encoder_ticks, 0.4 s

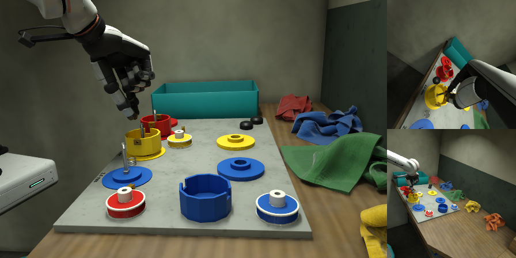R joints -3 -4 117 24 80 -143, 480 175 931, 22 10 -97, -17 98 6, 0, tips 21 52 177, 23 79 178, 9 63 92, -14 60 82, -31 59 74. Torso joints 355. Base. Camera 898 -397 1095, -40 87 -30, 92 40 -5
2015,2000,3376,2316,2959,425,0,21,52,177,23,79,178,9,63,92,-14,60,82,-31,59,74,355,0,0,2048

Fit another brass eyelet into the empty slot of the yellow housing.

1940,2078,3325,2317,2969,433,0,22,58,175,24,75,177,9,63,92,-15,60,82,-30,58,75,355,0,0,2048
